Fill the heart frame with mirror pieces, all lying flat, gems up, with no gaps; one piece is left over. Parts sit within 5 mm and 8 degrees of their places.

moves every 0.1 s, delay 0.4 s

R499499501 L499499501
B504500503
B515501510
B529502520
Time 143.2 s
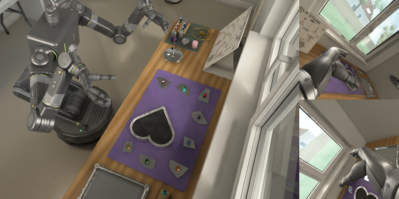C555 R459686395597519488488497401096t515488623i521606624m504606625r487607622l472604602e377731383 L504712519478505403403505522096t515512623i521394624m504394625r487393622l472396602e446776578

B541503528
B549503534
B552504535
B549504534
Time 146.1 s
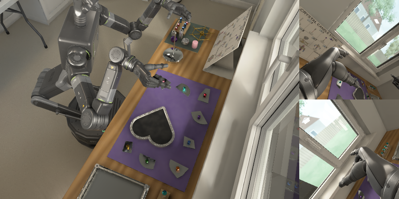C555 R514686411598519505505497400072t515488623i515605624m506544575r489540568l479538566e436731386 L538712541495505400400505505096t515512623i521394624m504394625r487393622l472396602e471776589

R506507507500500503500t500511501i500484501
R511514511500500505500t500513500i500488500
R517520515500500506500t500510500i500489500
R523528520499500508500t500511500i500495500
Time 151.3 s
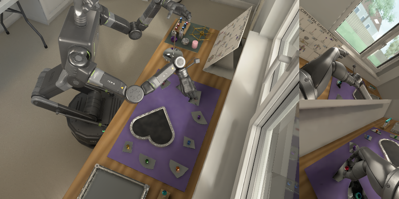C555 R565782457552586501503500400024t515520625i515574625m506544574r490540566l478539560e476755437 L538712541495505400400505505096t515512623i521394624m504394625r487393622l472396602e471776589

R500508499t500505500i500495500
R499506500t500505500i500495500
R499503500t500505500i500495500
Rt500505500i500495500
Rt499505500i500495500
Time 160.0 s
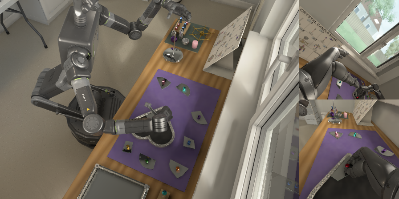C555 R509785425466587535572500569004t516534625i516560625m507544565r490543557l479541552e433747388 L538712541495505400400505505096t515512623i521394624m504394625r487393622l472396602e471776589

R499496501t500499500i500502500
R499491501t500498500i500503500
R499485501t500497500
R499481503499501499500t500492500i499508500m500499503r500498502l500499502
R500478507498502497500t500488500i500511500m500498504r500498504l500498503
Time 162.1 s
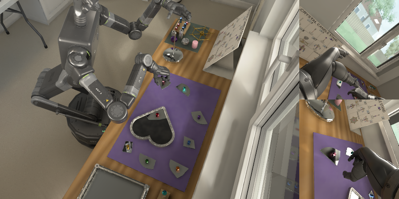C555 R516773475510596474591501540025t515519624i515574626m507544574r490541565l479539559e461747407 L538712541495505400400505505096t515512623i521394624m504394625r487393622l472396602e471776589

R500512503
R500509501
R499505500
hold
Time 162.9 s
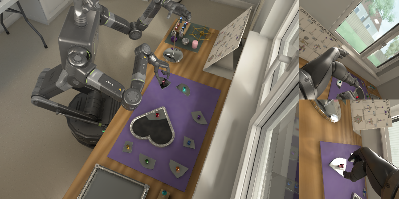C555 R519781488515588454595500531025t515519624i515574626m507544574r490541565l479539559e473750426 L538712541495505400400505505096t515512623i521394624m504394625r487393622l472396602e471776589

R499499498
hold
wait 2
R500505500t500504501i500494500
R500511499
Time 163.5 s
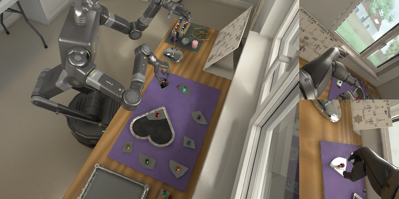C555 R518781488515588454595500531025t515519624i515574626m507544574r490541565l479539559e473750426 L538712541495505400400505505096t515512623i521394624m504394625r487393622l472396602e471776589

R500512499t500504500i500494499
R500509499t500506500i500494500
R500506500t500506500i500495500
R499503500i500496500
Rt499505500i500494500
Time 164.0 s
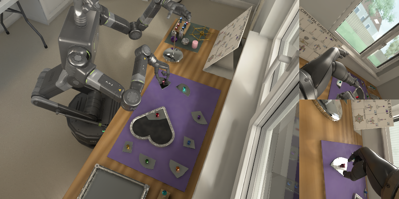C555 R519784488515588454595500531020t515522625i515570626m507544574r490541565l479539559e473752425 L538712541495505400400505505096t515512623i521394624m504394625r487393622l472396602e471776589

Rt499505500i500495500
Rt500506500i501495500
Rt500506500i501494500
Rt501504499i501495499
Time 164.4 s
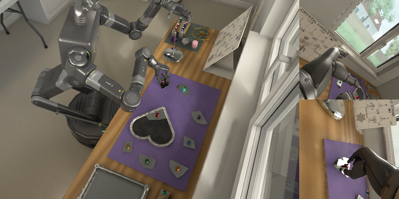C555 R519787488515588454595500531011t516528625i515564626m507544574r490541565l479539559e472753425 L538712541495505400400505505096t515512623i521394624m504394625r487393622l472396602e471776589

R499496500t501509496i502490496m500500498r500500498l500500498
R499492499t501514495i502485494m500500497r500500497
R498486497500499500500t501515495m500500497l501500497
R496481493500497500500t501515495i502486495m500500497r499500497
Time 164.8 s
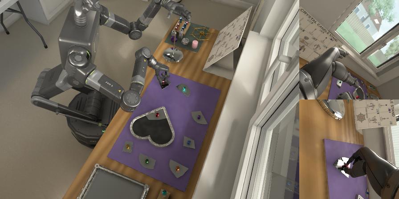C555 R519787488515588454595500531005t515532625i516560626m507544574r490541565l479539559e472753425 L538712541495505400400505505096t515512623i521394624m504394625r487393622l472396602e471776589

R492478486500493500500m500500497r499500497l501501498
R489478477499490500500m500500497l500500498
R485480467499485500500m500500497r500501497l500500498e474482456
R481482460499481501500
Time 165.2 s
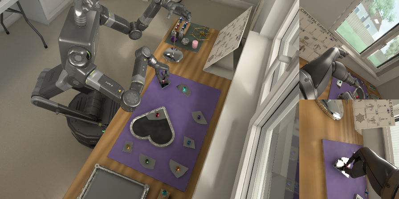C555 R519784487515588454595500532003t515533624i516558625m507544571r491541563l479539557e472752425 L538712541495505400400505505096t515512623i521394624m504394625r487393622l472396602e471776589

R478484454499479502500m500500497r500501497l500501498
R477487451498477502500
R476492450498477501500m500500497r500501498l500501498
R476497450498477501500
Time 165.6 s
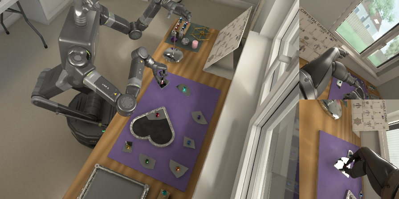C555 R515776478522587456589501546003t515533624i516558625m507544568r490541560l479540555e466746412 L538712541495505400400505505096t515512623i521394624m504394625r487393622l472396602e471776589

R476499451498476501500
R477499451499476501500m500501499r500501499l500501499
R478500451499478501500
R480501453498479500500
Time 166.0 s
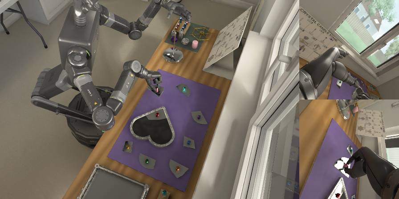C555 R506771458534587463569504572003t515533624i516558625m507544565r490542557l478541552e440737388 L538712541495505400400505505096t515512623i521394624m504394625r487393622l472396602e471776589

R481506455498479500500
R481511458498479500500
R483513463498482500500
R486513472498485500500e488498502
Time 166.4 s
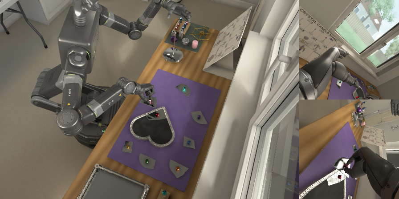C555 R496771438543586474541506591004t515533624i516558625m507545563r490543556l478542551e407725379 L538712541495505400400505505096t515512623i521394624m504394625r487393622l472396602e471776589

R490513483498490500500e495502501
R494511491498494500500
R497509496498497500500
R499507499
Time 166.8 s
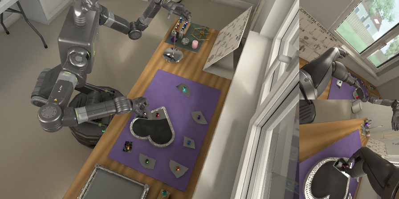C555 R489775420550586485514509599004t515533624i516558625m507545563r490543556l478542551e392718380 L538712541495505400400505505096t515512623i521394624m504394625r487393622l472396602e471776589

R499503501
hold
hold
hold
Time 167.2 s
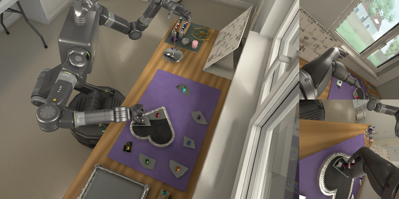C555 R487781414551585489504511599004t515533624i516558625m507545563r490543556l478542551e391719380 L538712541495505400400505505096t515512623i521394624m504394625r487393622l472396602e471776589

hold
hold
R500498502
hold
R499499502
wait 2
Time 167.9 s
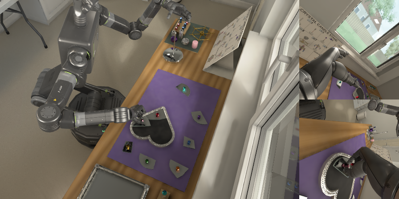C555 R487782414551585489504511599004t515533624i516558625m507545563r490543556l478542551e391719380 L538712541495505400400505505096t515512623i521394624m504394625r487393622l472396602e471776589

R499500500t502514496
R500501500501501500500
R500503500
R499504501
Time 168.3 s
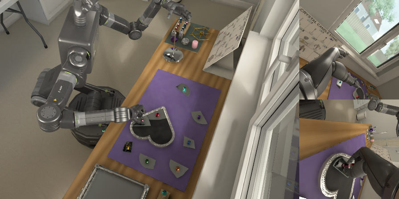C555 R487782415551585489504511599004t515533624i516558625m507545563r490543556l478542551e391719380 L538712541495505400400505505096t515512623i521394624m504394625r487393622l472396602e471776589

R498503503
R498501505
R498500503502500500500
R499500501505500501500
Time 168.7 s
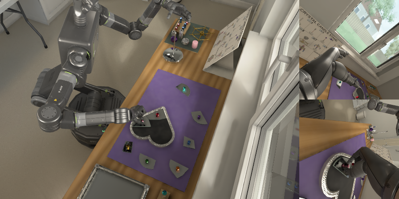C555 R487783414551586489504510599004t515533624i516558625m507545563r490543556l478542551e391719380 L538712541495505400400505505096t515512623i521394624m504394625r487393622l472396602e471776589

R499500499507500502500
R500501499507500502500
R500501499505500501500
R499500500503500501500
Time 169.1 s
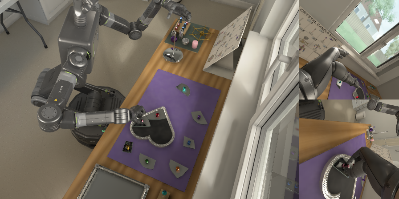C555 R486784415551586491504508600004t515533624i516558625m507545563r490543556l478542551e392719380 L538712541495505400400505505096t515512623i521394624m504394625r487393622l472396602e471776589

hold
hold
R499500500t502511497i502490497
R499501500t501504499i501496499
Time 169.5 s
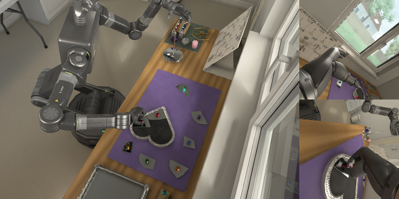C555 R486785415549587499504499600004t515533624i516558625m507545563r490543556l478542551e392720380 L538712541495505400400505505096t515512623i521394624m504394625r487393622l472396602e471776589

R499500501t500499500i500501500
R499498501t500498500
R499493501t500498500i500502500
R500486501t500498500i499502500
R503480501t500495500i499507500m500500502r500499501l500499501
R508478502499501499500t500490500i499512500m500501504r500499502l500500503
R518479503499503499500t501490500i500512500m499499506r500498506l500499504
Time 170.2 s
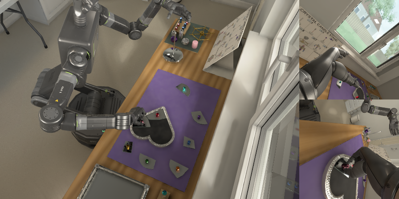C555 R486785415548588499504499600007t515530625i516560626m507545563r490543556l478542551e393720380 L538712541495506400400505505096t515512623i521394624m504394625r487393622l472396602e471776589

R527481504500505500500m499499503r500499504l501497504
R539486506500506499500t500498500m499498506r500497504l501498505
R549490508500508499500m500499505r500498503
R556495509499509499500m500500505r500499503
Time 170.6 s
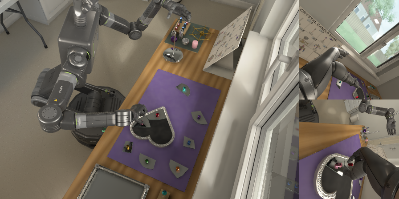C555 R489777415548587498505499600019t515523625i515569626m507545566r490542557l478541553e392719380 L538712541495505400400505505096t515512623i521394624m504394625r487393622l472396602e471776589

R560497509499509499500l501500502e553517506
R561498509499510498500r500501502e554513510
R560498509499510498500
R561499509499510498500
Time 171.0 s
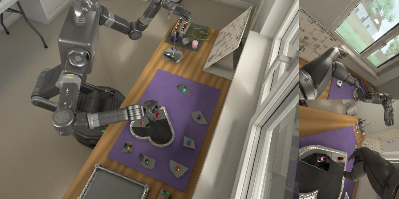C555 R507772417548587493516499599024t515519625i515574626m506543573r490539563l478539558e406725379 L538712541495506400400505505096t515512623i521394624m504394625r487393622l472396602e471776589

R561498509499510498500
R558500509499509498500r500500501
R552503508499508498500e545502527
R543508506499507498500
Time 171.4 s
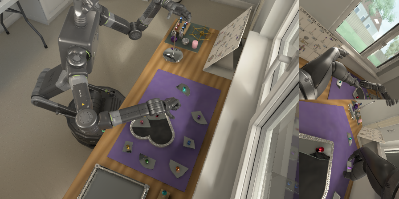C555 R533772420548587486529499596025t515520625i515574626m506544574r490540565l479539560e429731383 L538712541495505400400505505096t515512623i521394624m504394625r487393622l472396602e471776589

R534512504498506498500
R521515503499504499500
R512513502
R504511500
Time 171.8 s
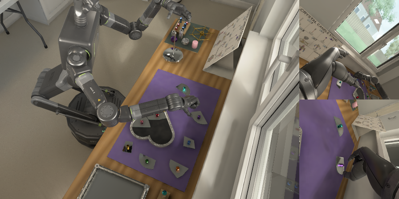C555 R557773424547586480541499591025t515520625i515574626m506544574r490540566l479539560e450734394 L538712541495505400400505505096t515512623i521394624m504394625r487393622l472396602e471776589

R500508500
R499504500
hold
R499499501
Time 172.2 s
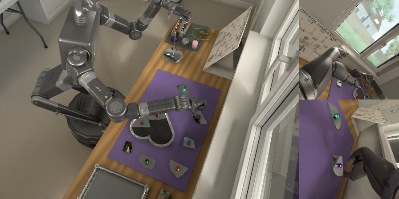C555 R566780425546586477545500589025t515520625i515574626m506544574r490540566l479539560e458737401 L538712541495505400400505505096t515512623i521394624m504394625r487393622l472396602e471776590

hold
R499500501t500504500i500496500
R499504500t500506500i500494500
R499509499
R499510500t500505500i499494500
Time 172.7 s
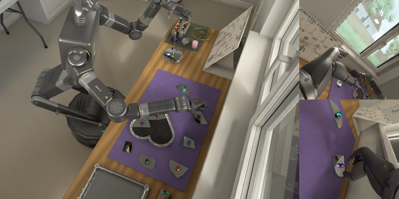C555 R566782424547585477545500589025t515520625i515574626m506544574r490540566l479539560e459738402 L538712541495505400400505505096t515512623i521394624m504394625r487393622l472396602e471776589

R500509501t500505500i500494500
R500506501t500505500i500494500
Rt500505500i501493500
R499500501t500505500i501493500
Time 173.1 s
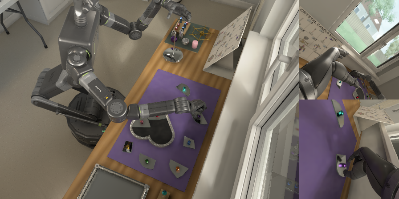C555 R566785424547585477545500589016t515525625i515569626m506544574r490540566l479539560e459739402 L538712541495505400400505505096t515512623i521394624m504394625r487393622l472396602e471776589

Rt500505500i501493500
Rt500501499i500496499
R498499500t501506498i501493497m500500499r500501499l500500499
Rt501512496i502488495m500500497r500500497l500500497
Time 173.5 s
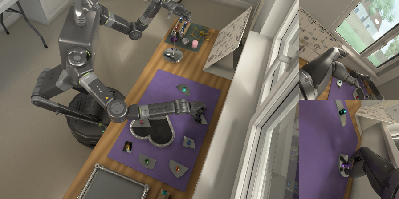C555 R566787424547585477545500589007t515531625i516561626m506544574r490540566l479539560e459740402 L538712541495505400400505505096t515512623i521394624m504394625r487393622l472396602e471776589

R499498500t501516495i502486495
R499495501m500500497r500500497l501500497
R499491501m500500497r500500497l501501497
R497485500499501500500m500500497r500500497
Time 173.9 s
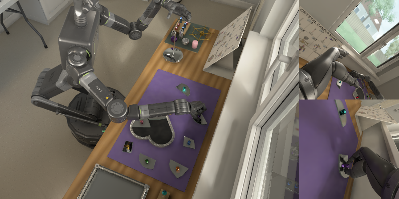C555 R566787424547585477545500589005t515532624i516558626m506544574r490540566l479539559e459741402 L538712541495505400400505505096t515512623i521394624m504394625r487393622l472396602e471776589

R493480498t502514496m500500497r500500497l500500498
R485477495500503500500m500500497r500500497l500500498e488487487
R477477491500504500500
R469479487500505500500m500500497r499501498l500501498
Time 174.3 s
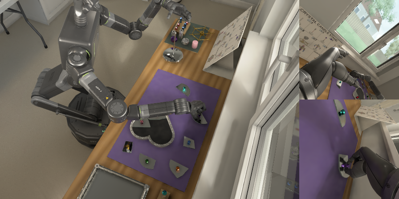C555 R566786424546585477545500589003t515533624i516558626m506544570r491540561l479540555e459740402 L538712541495505400400505505096t515512623i521394624m504394625r487393622l472396602e471776589

R462482484500506500500t501510497i501490497m500500497
R458484481501507500500t501509497i501492497
R455487480501508500500t501510497i501490496m500501498r500501499l500501499
R453492480500508500500t501512497i502489496
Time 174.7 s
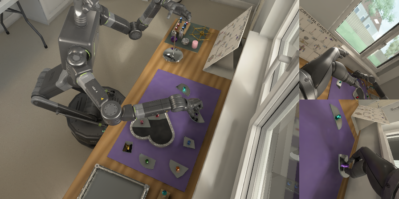C555 R559777421545585474549500587004t515533624i516558626m506544567r491540558l479540553e453735396 L538712541495505400400505505096t515512623i521394624m504394625r487393622l472396602e471776589

R453497480500507500500t502513496i502487495r500501499
R453501480500507501500t502515495i503486495m500500499r500501499
R454503480500508501500r500502499
R456508482500508500500i502486495
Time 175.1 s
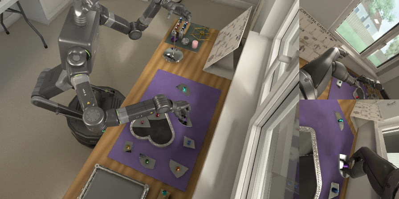C555 R541771412543585470559500581004t515533624i516558625m506545564r490541557l478541552e436731386 L538712541495505400400505505096t515512623i521394624m504394625r487393622l472396602e471776589

R459513483500507500500t501514496
R467514486500505501500
R474513489500504501500
R483512494500503500500
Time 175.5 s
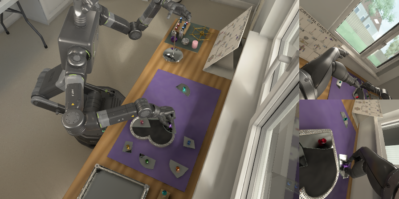C555 R521772403539585465567500574004t515533624i517558625m506545563r490543556l478542551e416728380 L538712541495505400400505505096t515512623i521394624m504394625r487393622l472396602e471776589

R490510497
R496509499
R499506500
hold
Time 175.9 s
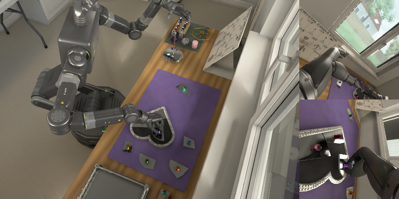C555 R508778397536585462573500569004t515533624i516558625m506545562r490543556l478542551e401723379 L538712541495505400400505505096t515512623i521394624m504394625r487393622l472396602e471776589

hold
hold
R499500501500501499500
R499502501500502498500
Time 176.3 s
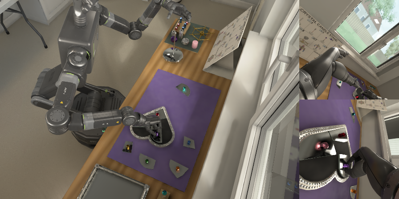C555 R506782396536585462573500568004t515533624i516558625m506545562r490543556l478542551e399723379 L538712541495505400400505505096t515512623i521394624m504394625r487393622l472396602e471776589

R499504501
R499504501
R498502499
R497501497
hold
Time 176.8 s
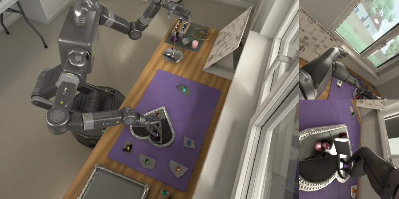C555 R506783396536585462574499567004t515533624i516558625m506545562r490543556l478542551e399723379 L538712541495505400400505505096t515512623i521394624m504394625r487393622l472396602e471776589

R499500500
hold
Rt502512496i502488496
hold
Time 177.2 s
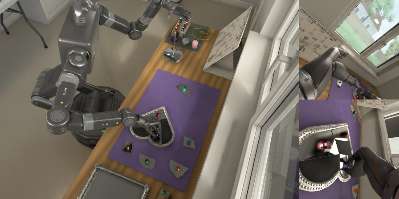C555 R506785396537585461574498567004t515533624i516558625m506545562r490543556l478542551e399723379 L538712541495505400400505505096t515512623i521394624m504394625r487393622l472396602e471776589

hold
R499500501t501506498i501494498
Rt500500501i500499500
Rt500499500i500501500
R499498500t500499500i500502500
R499492500t501498500i500502500
R499486500t500497500i499503500
R496480500500499500500t500492500i499509500m500499504r500498504l500499501
R491478498500497500500t500488500i499513500l500498505
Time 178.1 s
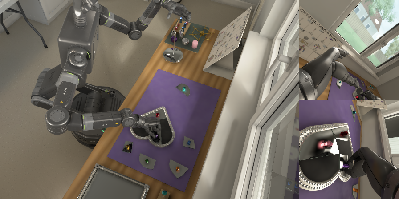C555 R506785396537585461574498567006t514532625i516559626m506545563r490543556l478542551e399723379 L538712541495505400400505505096t515512623i521394624m504394625r487393622l472396602e471776589

R482480494500494501500t501491500m500499508r500498507l500499504e479497502
R473484489501491502500m500500505l500499503e471496504
R462490484501487502500t500499500m500500506r500500504l500500502
R453496480501484502500m500499503r500500502
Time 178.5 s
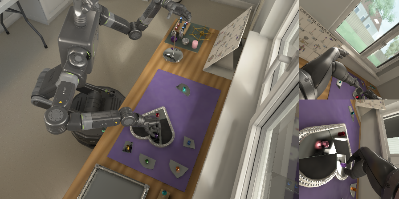C555 R505781395536585462574499567012t514528625i515564626m506545563r490543557l478541551e397722379 L538712541495505400400505505096t515512623i521394624m504394625r487393622l472396602e471776589

R449498479501482502500m500500503r500500502l501500502
R450499480501482502500m500500502
R458503483501484502500l500500502
R468507487501488502500r500500501l500500502
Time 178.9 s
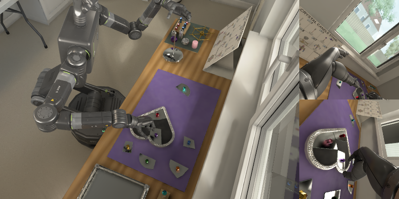C555 R494775390539586467565500576025t515519624i515575626m506544571r490541563l478540556e386719381 L538712541495505400400505505096t515512623i521394624m504394625r487393622l472396602e471776589

R479511491500492502500
R487512495500496502500
R494511499
R498509500
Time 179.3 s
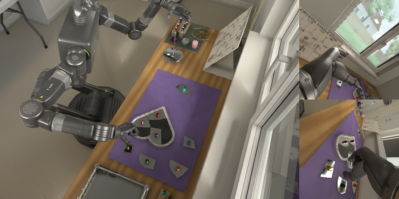C555 R475775382544587479545499590025t515519625i515575626m506543574r490541565l479540558e372719386 L538712541495505400400505505096t515512623i521394624m504394625r487393622l472396602e471776589

hold
hold
hold
R500505500t500506500i500493500
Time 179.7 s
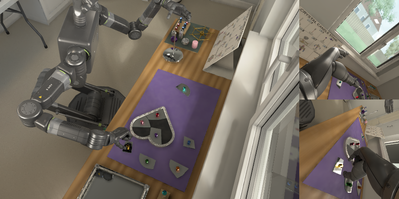C555 R468780380544588482538500593025t515519625i515575626m506543574r490541566l478540560e370720387 L538712541495505400400505505096t515512623i521394624m504394625r487393622l472396602e471776589

R501510500
R501511500i500493500
R500509500t500505500i501493500
R499506500t500504500i501493500
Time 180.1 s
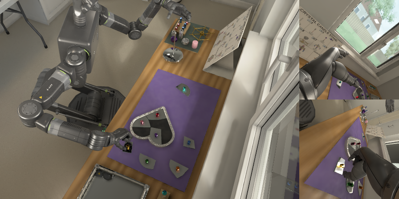C555 R468781380544588482538500593025t515519625i515575626m506543574r490541566l478540560e370720386 L538712541495505400400505505096t515512623i521394624m504394625r487393622l472396602e471776589

R499503501t500505500i501493500
Rt500505500i500493500
Rt500505500i501493500
Rt500505500i500496500
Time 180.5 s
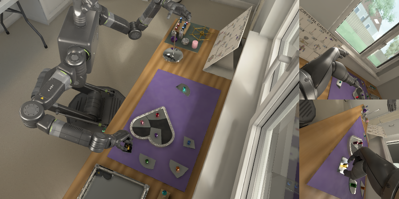C555 R469786379544588482538500593015t515526625i515567626m506543574r490541566l478540560e371721386 L538712541495506400400505505096t515512623i521394624m504394625r487393622l472396602e471776589

Rt500503499i501495498
Rt501508497i502490496m500500498r500500498l500500499
R500496500t501513495i502485494m500500497r500500497l501500497
R500491501t501509497i501491497m500500497
